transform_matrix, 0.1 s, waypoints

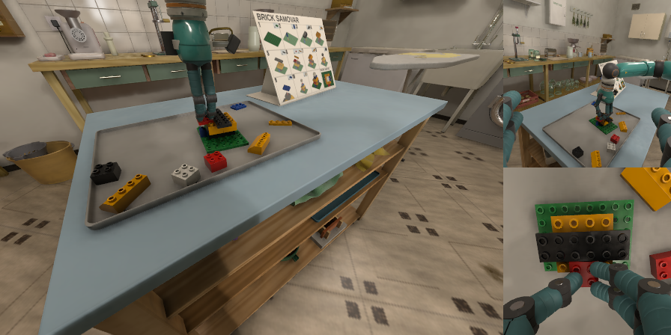R 486 -247 854, 4 -1 -100, -93 37 -4, 7, tips 0 -13 146, 12 11 146, -12 11 147. L 377 175 1135, 46 -89 -7, -89 -46 5, 126, tips 0 75 145, 12 -74 147, -12 -74 147. Base. Head -46 38. Camera 163 -62 979, 55 -57 -61, -72 -70 0
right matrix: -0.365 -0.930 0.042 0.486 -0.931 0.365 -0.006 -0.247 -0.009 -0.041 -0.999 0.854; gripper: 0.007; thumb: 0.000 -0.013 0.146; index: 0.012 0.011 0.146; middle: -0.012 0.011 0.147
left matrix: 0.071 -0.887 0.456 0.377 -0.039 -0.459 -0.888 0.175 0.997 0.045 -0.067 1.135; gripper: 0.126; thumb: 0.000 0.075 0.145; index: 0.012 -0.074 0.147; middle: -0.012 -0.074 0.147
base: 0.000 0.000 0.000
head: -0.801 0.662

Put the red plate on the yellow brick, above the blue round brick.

right matrix: -0.366 -0.930 0.042 0.486 -0.931 0.366 -0.005 -0.248 -0.010 -0.041 -0.999 0.854; gripper: 0.000; thumb: 0.000 -0.013 0.144; index: 0.012 0.012 0.146; middle: -0.012 0.012 0.145
left matrix: 0.073 -0.889 0.451 0.377 -0.041 -0.455 -0.890 0.175 0.996 0.046 -0.070 1.136
base: 0.000 0.000 0.001
head: -0.791 0.656
